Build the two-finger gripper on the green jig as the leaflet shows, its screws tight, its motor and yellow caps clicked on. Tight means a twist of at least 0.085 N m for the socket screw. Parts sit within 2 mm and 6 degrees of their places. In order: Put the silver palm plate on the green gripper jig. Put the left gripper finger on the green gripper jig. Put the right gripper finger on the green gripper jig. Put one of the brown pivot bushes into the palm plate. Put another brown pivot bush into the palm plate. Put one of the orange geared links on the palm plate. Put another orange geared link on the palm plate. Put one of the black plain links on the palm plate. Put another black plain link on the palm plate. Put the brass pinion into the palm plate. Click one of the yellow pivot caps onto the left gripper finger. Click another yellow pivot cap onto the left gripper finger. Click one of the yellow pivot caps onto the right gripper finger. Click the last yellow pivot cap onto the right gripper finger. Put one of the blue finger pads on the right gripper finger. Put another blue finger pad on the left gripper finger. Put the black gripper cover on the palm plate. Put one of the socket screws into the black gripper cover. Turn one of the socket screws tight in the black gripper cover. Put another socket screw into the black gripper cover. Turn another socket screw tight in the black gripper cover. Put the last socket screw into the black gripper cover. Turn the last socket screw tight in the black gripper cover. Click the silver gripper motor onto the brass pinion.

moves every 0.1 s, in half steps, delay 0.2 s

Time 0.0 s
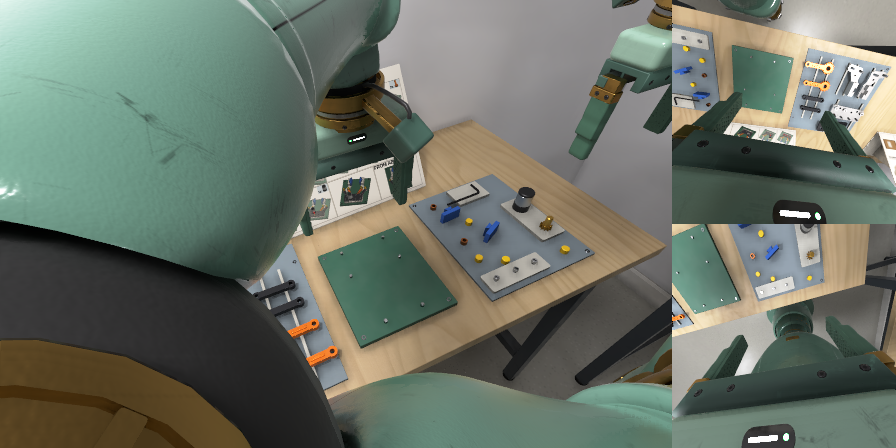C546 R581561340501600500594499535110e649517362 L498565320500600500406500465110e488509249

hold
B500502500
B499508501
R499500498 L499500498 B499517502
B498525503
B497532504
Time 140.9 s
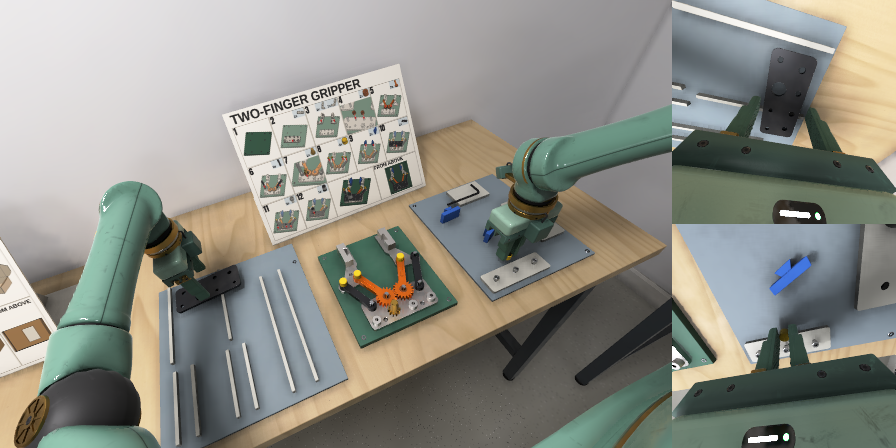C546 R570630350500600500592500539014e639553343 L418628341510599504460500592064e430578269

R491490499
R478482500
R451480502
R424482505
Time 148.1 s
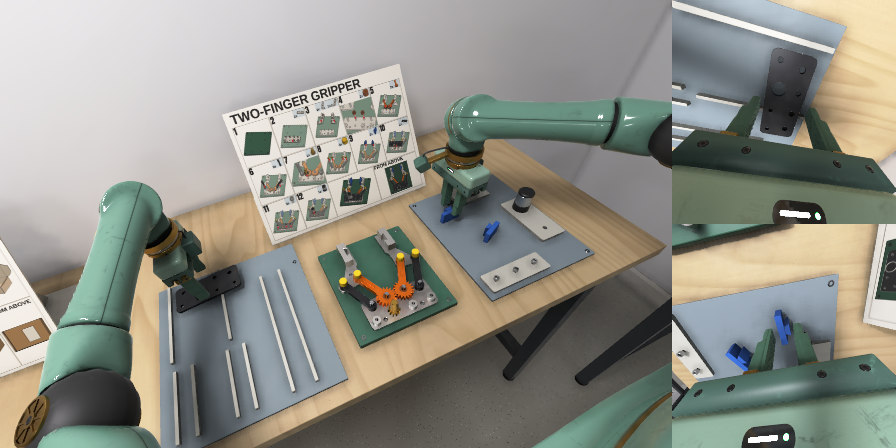C546 R550628382499600501456499590027e616567351 L418628341510599504460500592064e430578269

hold
hold
R502500499500502500473
hold
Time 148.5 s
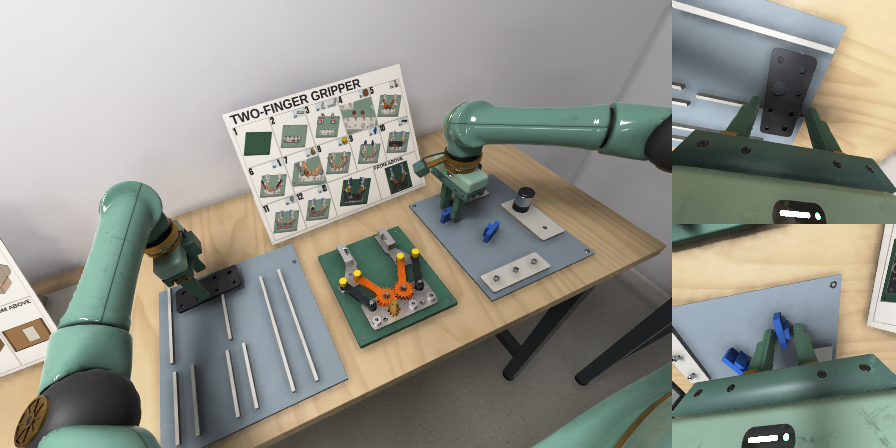C546 R549630382499600501456499590027e615568350 L418628341510599504460500592064e430578269

R501500497500500500500
hold
hold
R500498500
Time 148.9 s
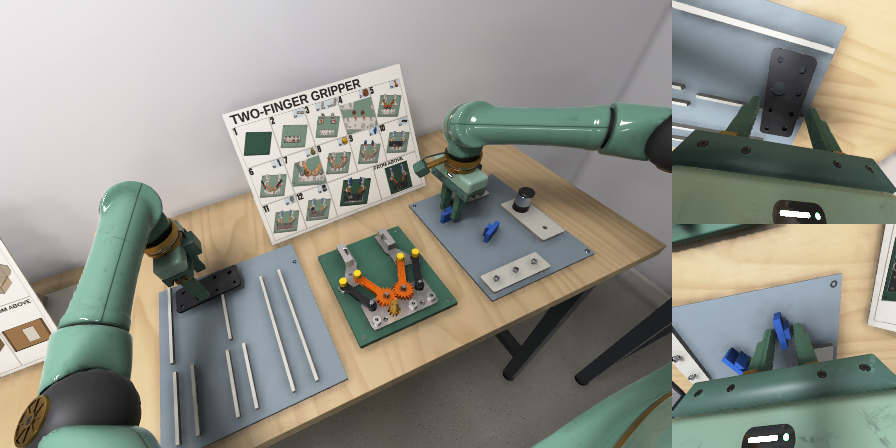C546 R550631382499600501456499590019e615569350 L418628341510599504460500592064e430578269

R500494500
R500484500
R502480499
R501480497
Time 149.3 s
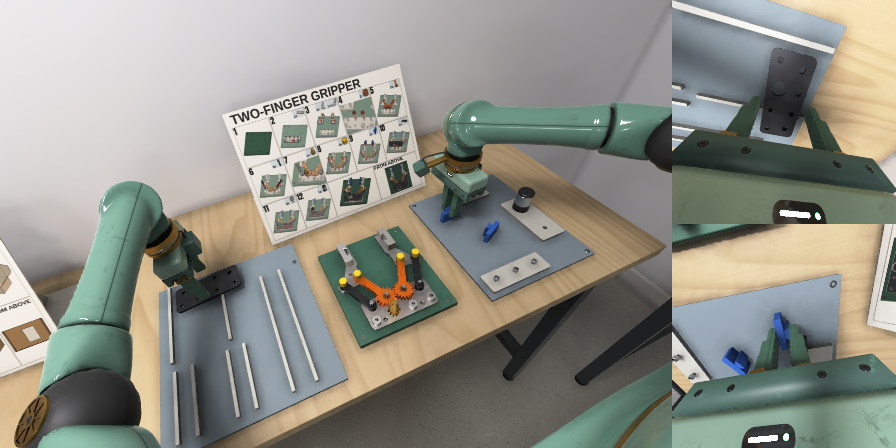C546 R550630382499600501456499590016e615568350 L418628341510599504460500592064e430578269

R499486498
hold
hold
hold
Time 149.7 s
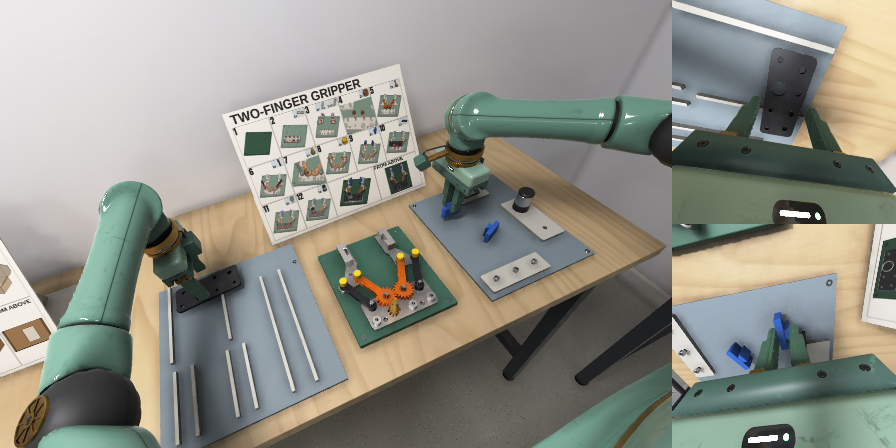C546 R550627382499600501456499590016e616566351 L418628341510599504460500592064e430578269

R494490496500506500500
R485482491500518500500
R467480483500540500500
R448484473500560500500
R433486467500576500500e444466505
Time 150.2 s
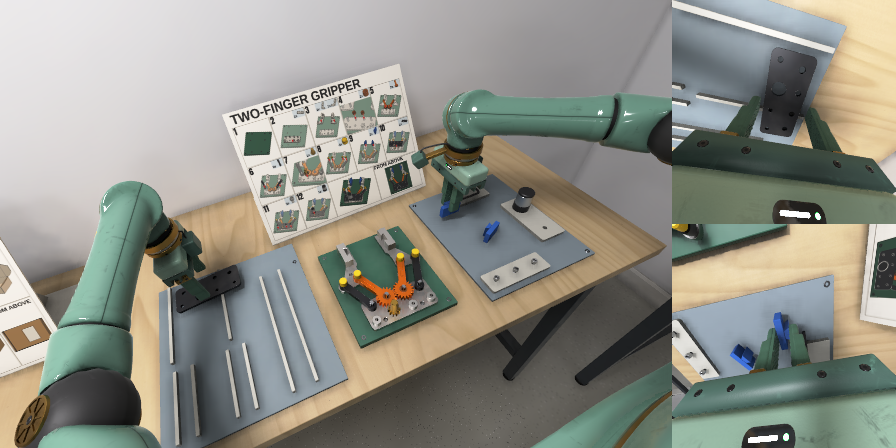C546 R548625382499600501462499592016e615565351 L418628341510599504460500592064e430578269

R425486464498586501500
R420484461498592501500
R421484461501592502500
R421484461501594502500
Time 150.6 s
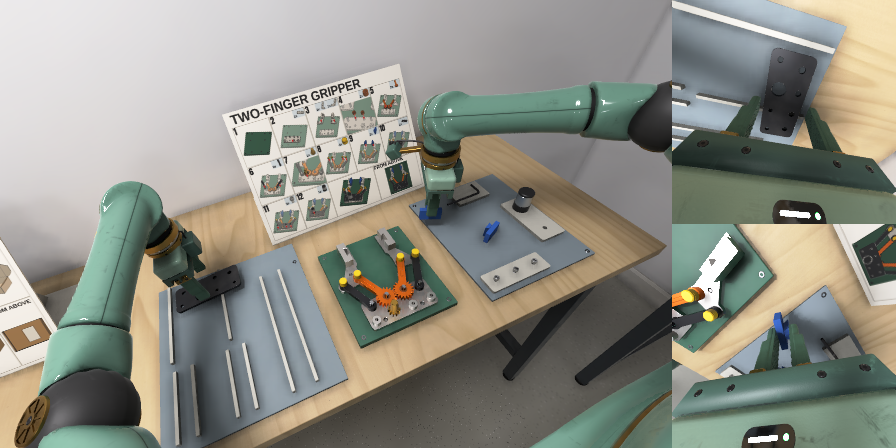C546 R535622375500600501514499599016e604559352 L418628341510599504460500592064e430578269

R422484462501592502500
R432490465499580503500
R445498471499564503500
R467510483500540500500
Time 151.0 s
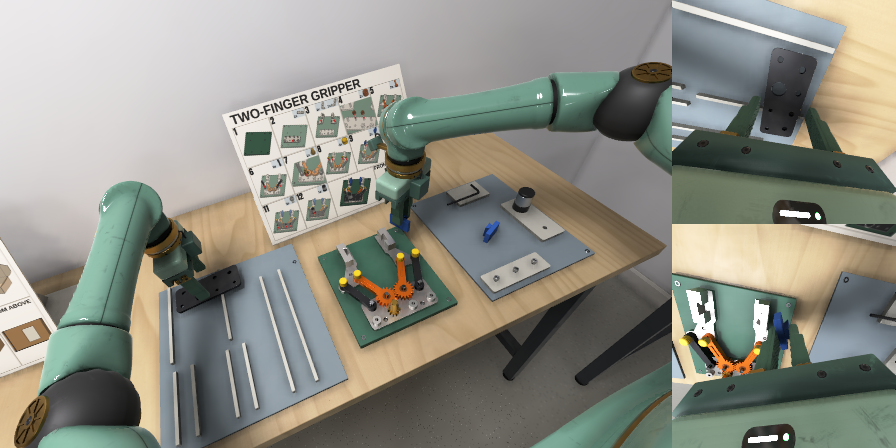C546 R518619367501600501573499568016e588552350 L418628341510599504460500592064e430578269

R486518493500518500500
R497514497
hold
hold
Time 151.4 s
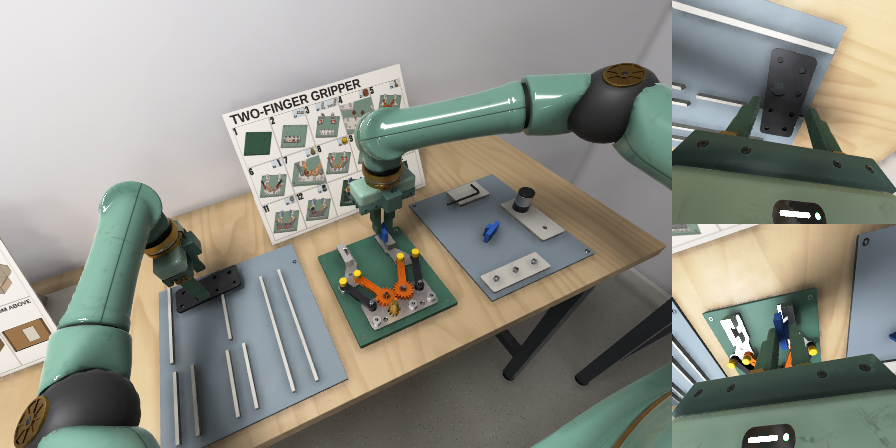C546 R510621363501600501591499541016e579551347 L418628341510599504460500592064e430578269

hold
hold
R502498499500502500500
hold
hold
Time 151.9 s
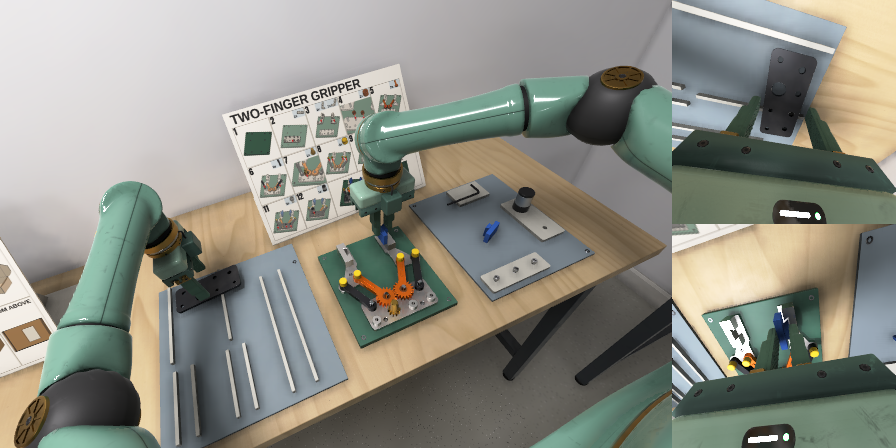C546 R510622363500600501591500541016e580552347 L418628341510599504460500592064e430578269

hold
R500506500
R499512498500498500500
R501510497
hold
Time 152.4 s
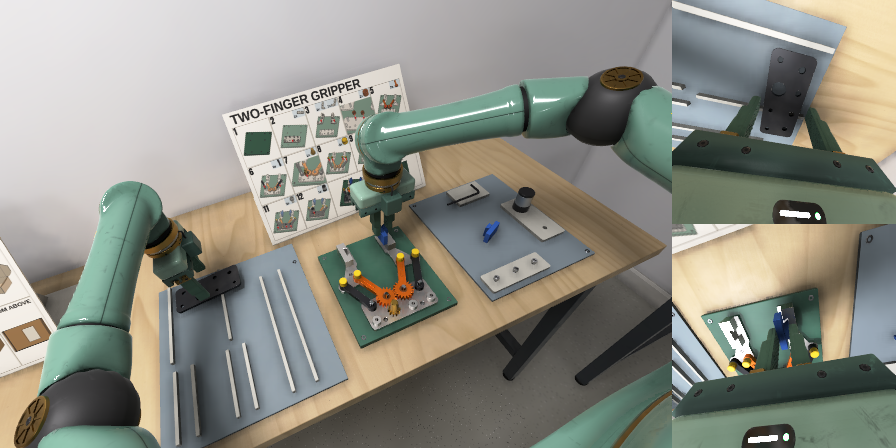C546 R510623363500600500592499540016e579552347 L418628341510599504460500592064e430578269

hold
hold
R500506500
R500514500
R500518500
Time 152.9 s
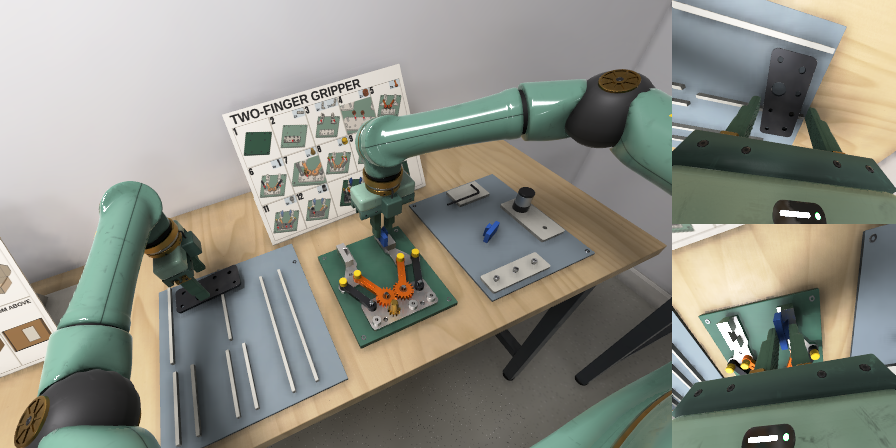C546 R510623363500600501591499541016e579553348 L418628341510599504460500592064e430578269

R502516499
R501510497
hold
hold
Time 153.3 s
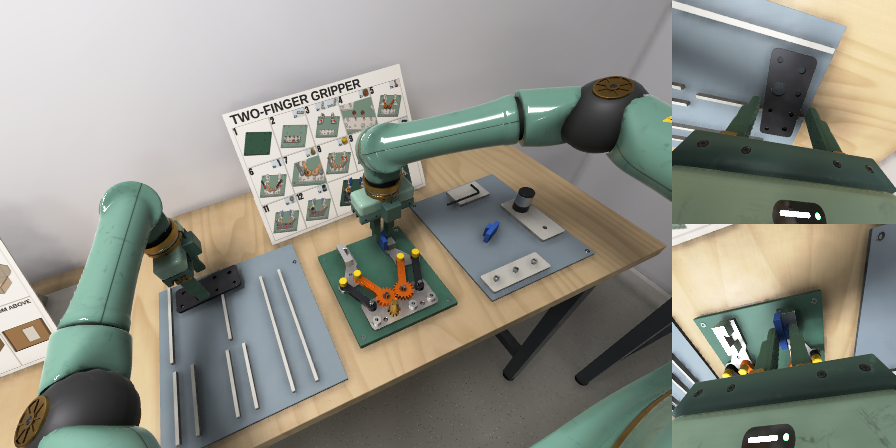C546 R510627363500600500591499541016e579555348 L418628341510599504460500592064e430578269

hold
R500500500500500500515
R500500500500500500507
hold
hold
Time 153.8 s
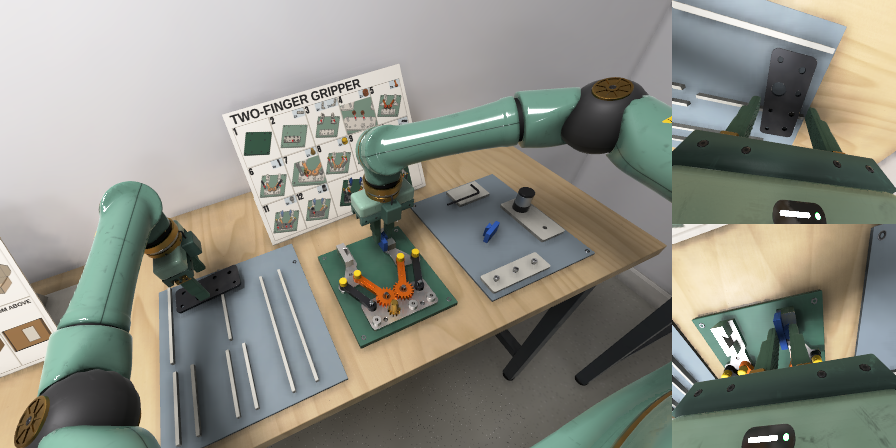C546 R510627363500600501591499541025e579555348 L418628341510599504460500592064e430578269

R501488497
R501470497
R504452498501498502500
R508438499500492500500
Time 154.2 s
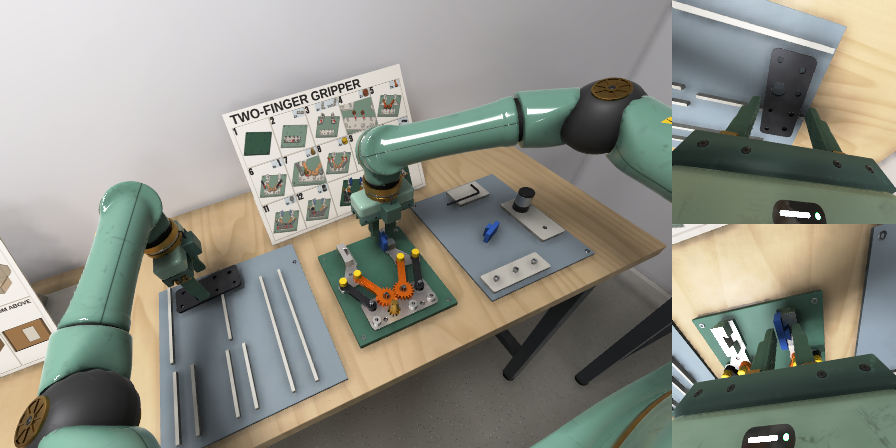C546 R510627363500600501591499541023e579555348 L418628341510599504460500592064e430578269

R526444500500474500504
R553464502500450500500
R576488506500428500500
R589508507499414498500
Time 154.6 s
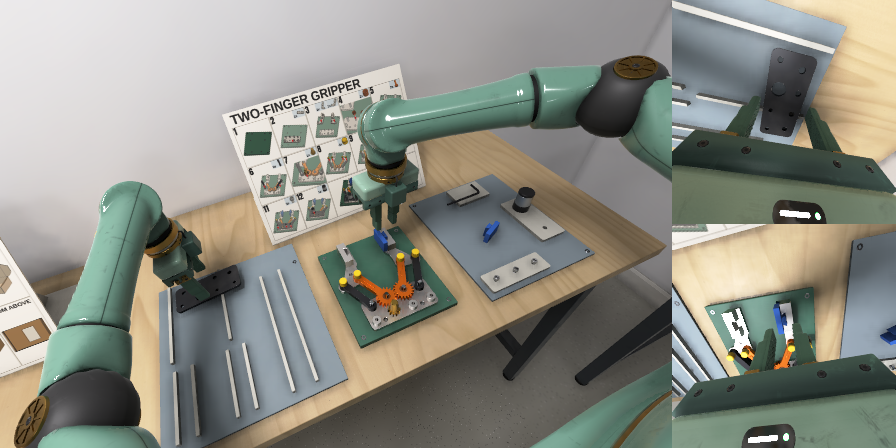C546 R512616363500600501587500548027e583549348 L418628341511599504460500592064e430578269

R595518507499408498500e595526511
R597522506499408498500
R597520506501406497500
R595522505501408497500
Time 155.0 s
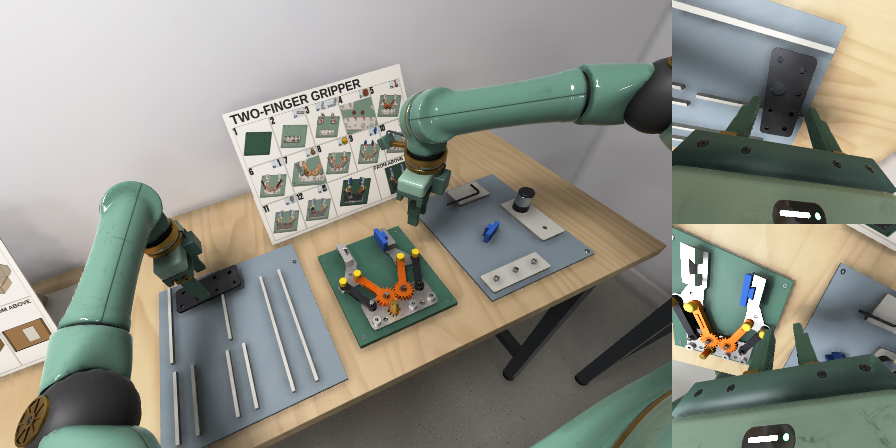C546 R530616365499600501546500589027e602552351 L418628341511599504460500592064e430578269

R595522505499408498500
R595522507499408498500
R591520506499414498500
R577518503502426499500
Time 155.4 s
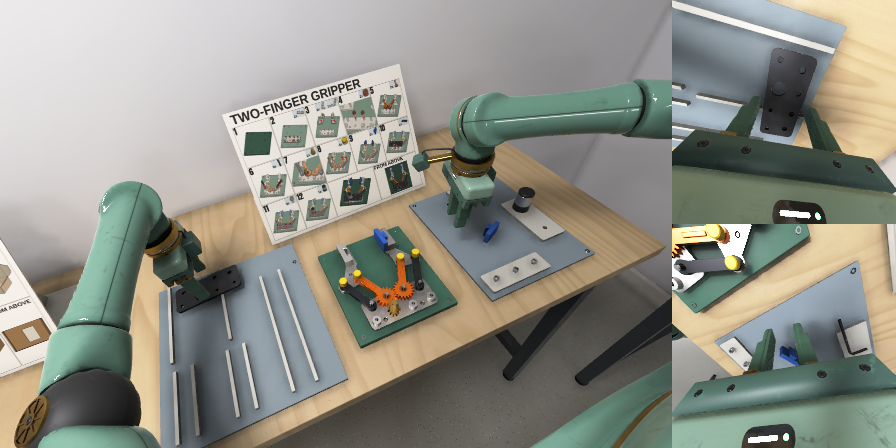C546 R550620366499600501479499598027e621560350 L418628341511599504460500592064e430578269

R555518503502444499500
R531520502499470498500
R513516499499488498500
R504508498
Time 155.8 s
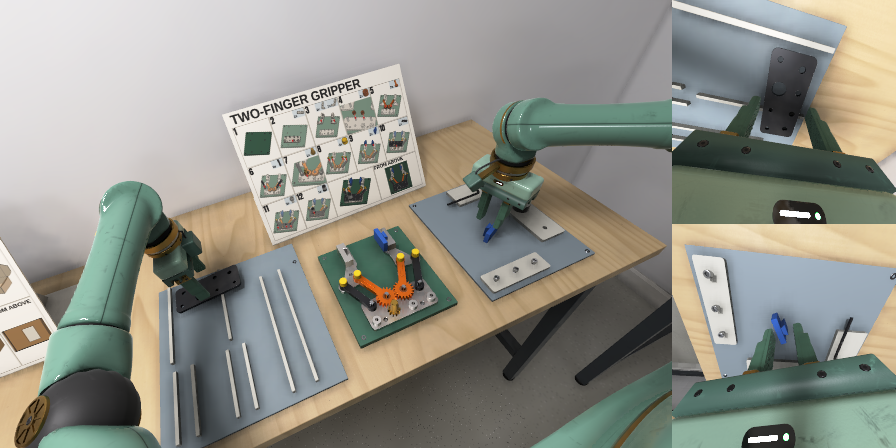C546 R566624367499600501431498572027e636566345 L418628341510599504460500592064e430578269

hold
R502500499500500500500
hold
hold
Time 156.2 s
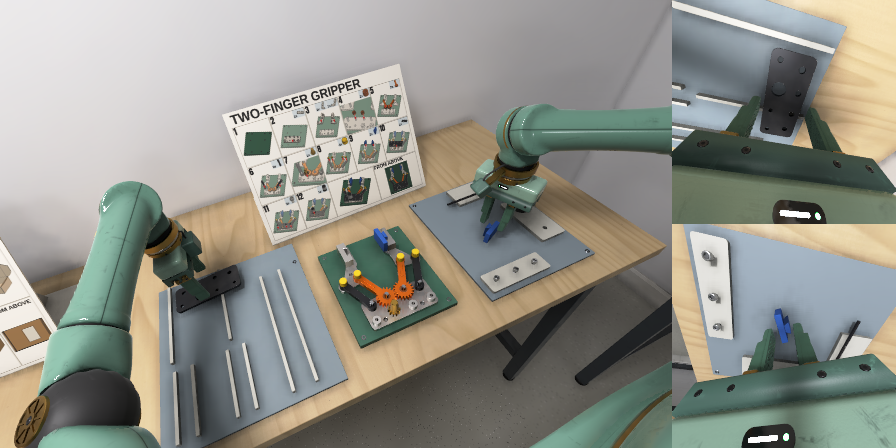C546 R568626367499600500427499568027e637567344 L418628341510599504460500592064e430578269

hold
R499498498
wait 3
R500508500
R497516499497498499500
R497518499
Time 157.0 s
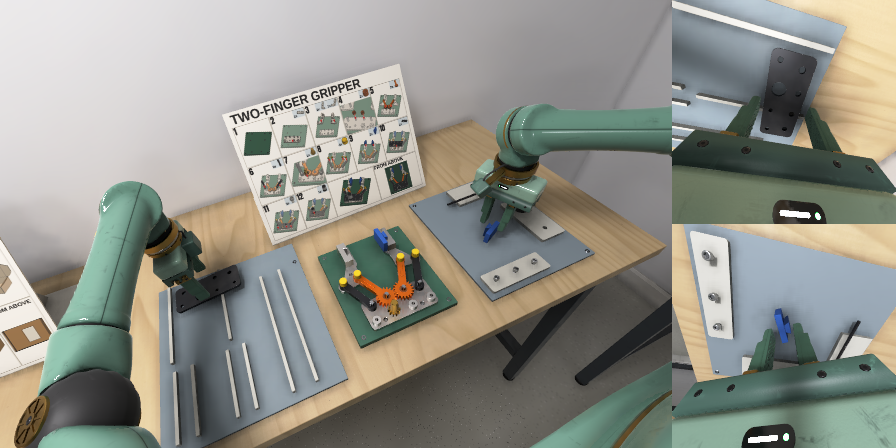C546 R568626367499600500427499568027e637567344 L418628341510599504460500592064e430578269

R499514498
R502508499
hold
hold
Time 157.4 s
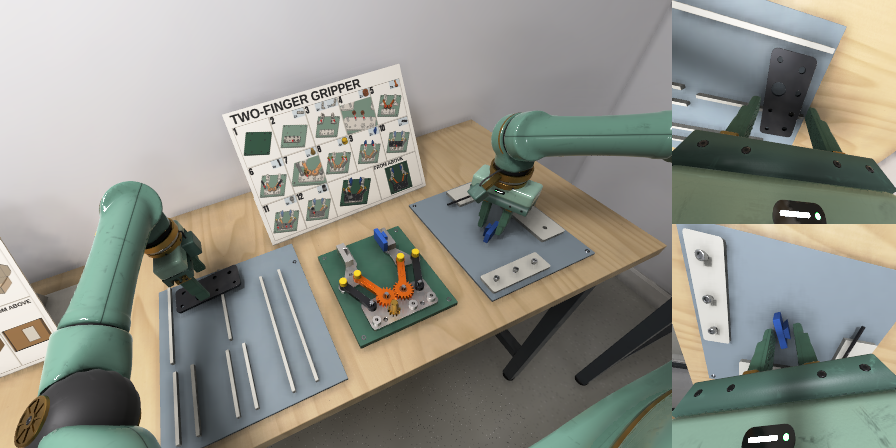C546 R567630367500600499426501568027e636569344 L418628341510599504460500592064e430578269

R499500498500500500473
hold
hold
R502498499
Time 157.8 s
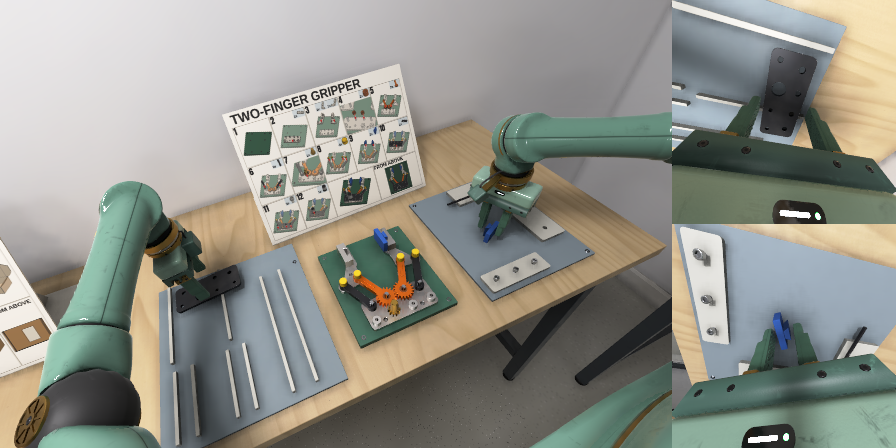C546 R567630367500600499426501568021e636569344 L418628341510599504460500592064e430578269

hold
R500490500
R500482500
R499478498
R499482498
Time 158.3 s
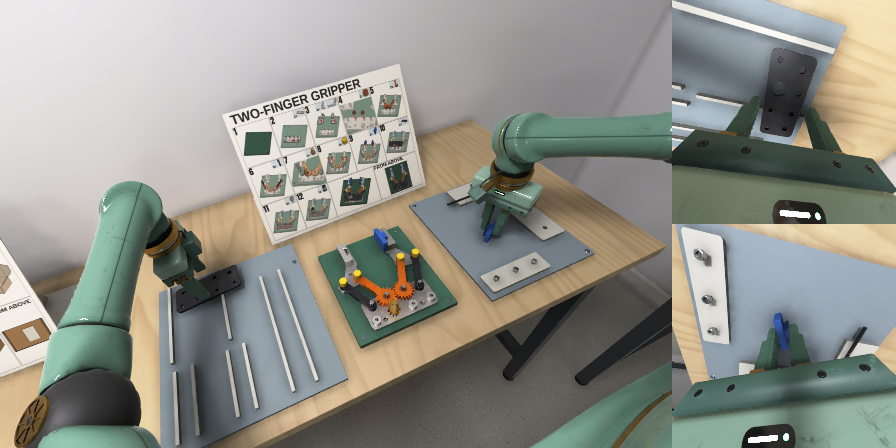C546 R567630367500600499426501568016e636569344 L418628341510599504460500592064e430578269

R500490500
R502496499
hold
hold
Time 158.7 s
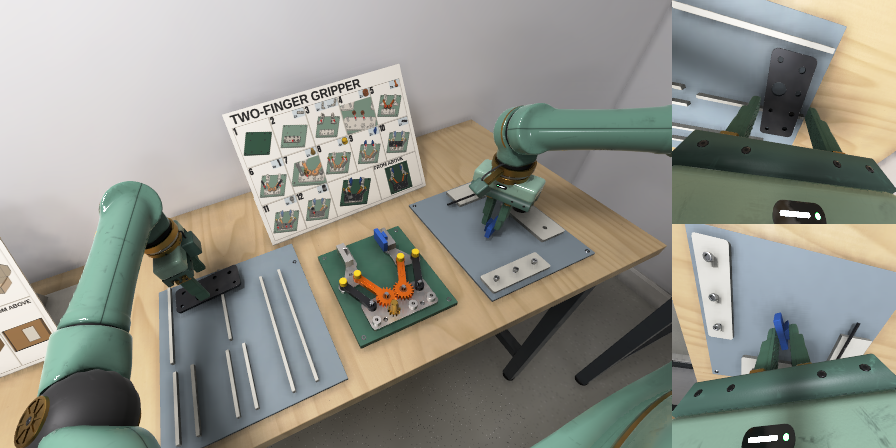C546 R567626367500600499426501568016e636567344 L418628341510599504460500592064e430578269

R490490497500496500500
R474480495500490500500
R442478489500476500500
R412482486500462500500
R389484482500450500500
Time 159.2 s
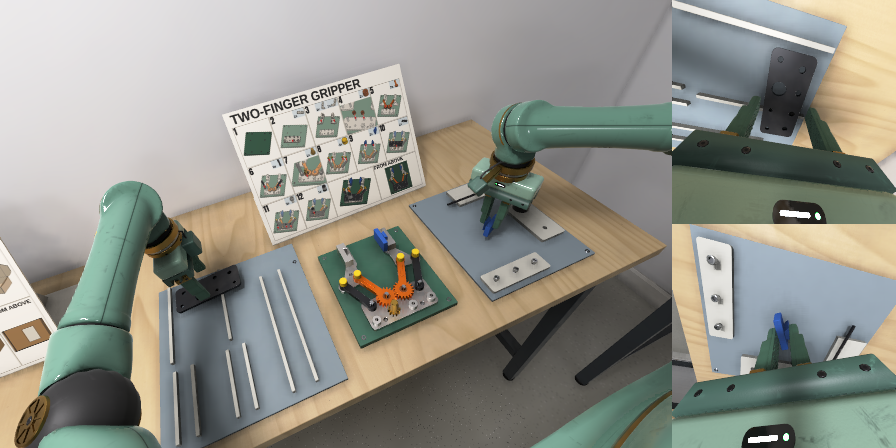C546 R565624367500600499424501565016e634566345 L418628341510599504460500592064e430578269

R378482480503446501500
R373480478503446501500
R375480479501446502500
R375480479501444502500
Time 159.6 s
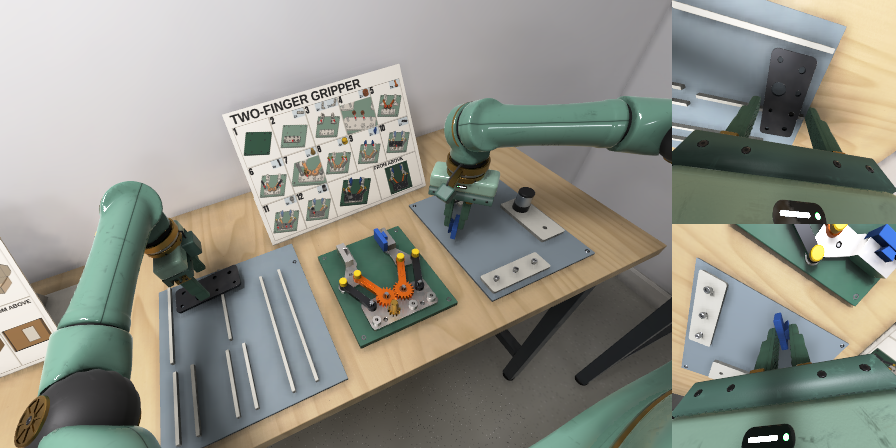C546 R543621364501600499407501536016e614566351 L418628342510599504460500592064e430578269

R375480479502444504500
R375482479502446504500
R378486480501446502500
R398504483503454501500
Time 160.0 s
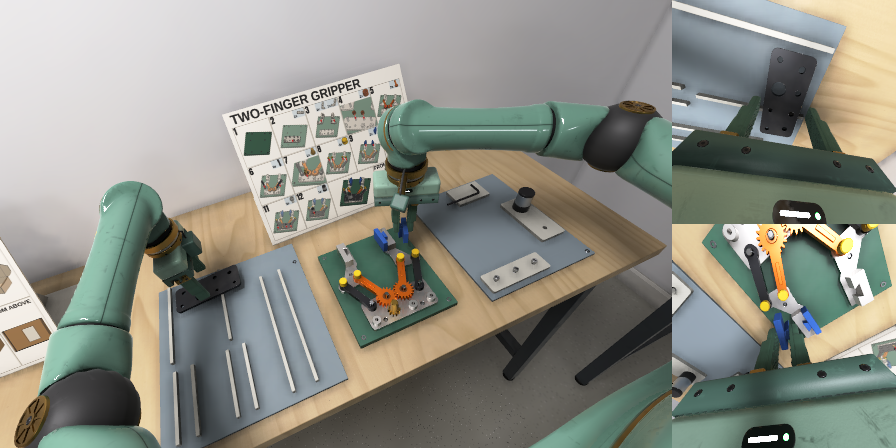C546 R516617359501600499400501496016e588566350 L418628342510599504460500592064e430578269

R421520487503466503500
R457530494502482504500
R484528498501492502500
R499518503
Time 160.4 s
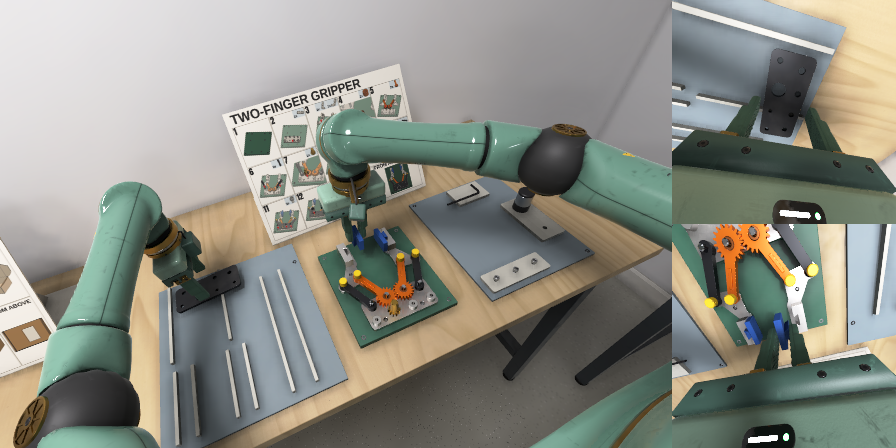C546 R494617356501600499407501463016e565568341 L418628341510599504460500592064e430578269

R502506499
hold
hold
hold
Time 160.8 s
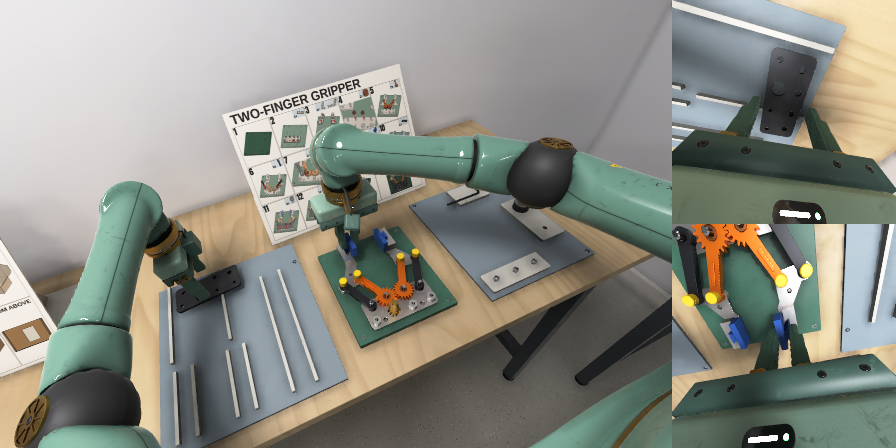C546 R492622355500600499408500460016e563570339 L418628341510599504460500592064e430578269

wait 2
R501504502
R499510503
R498508501
hold
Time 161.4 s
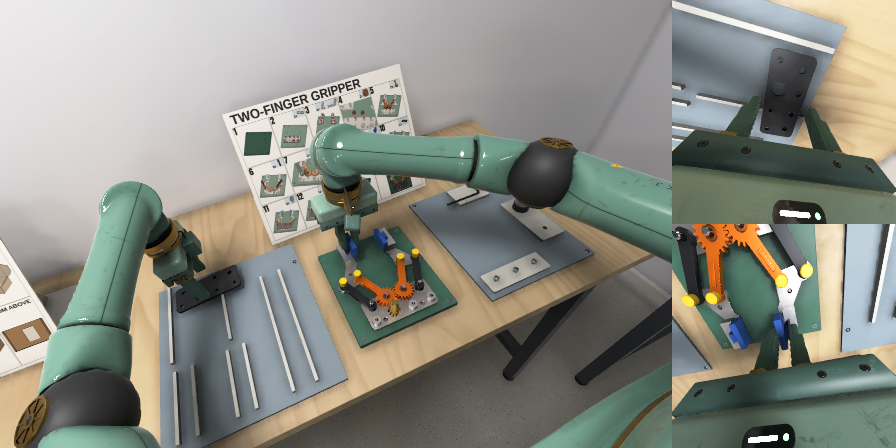C546 R492622356500600499408500460016e563570339 L418628341510599504460500592064e430578269

hold
hold
R500504500500498500500
R502504499
hold
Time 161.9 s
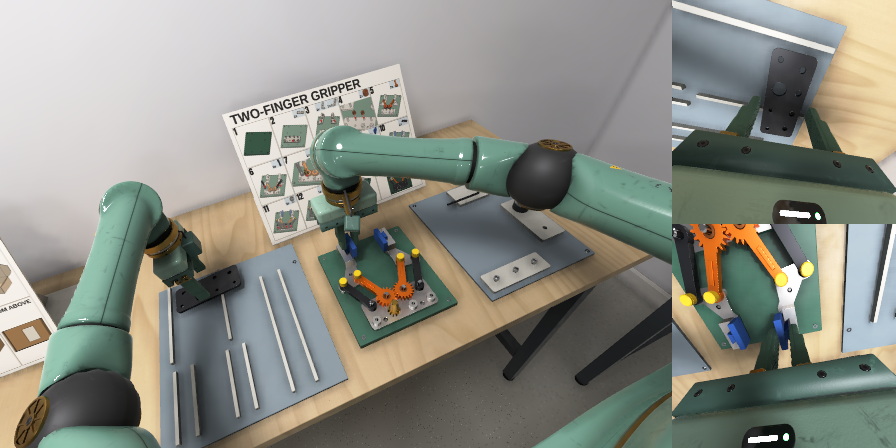C546 R492622356500600499408500460016e562571339 L418628341510599504460500592064e430578269

R501504497
hold
R500504496
R498504496498502501500
hold
R497504499500502500500
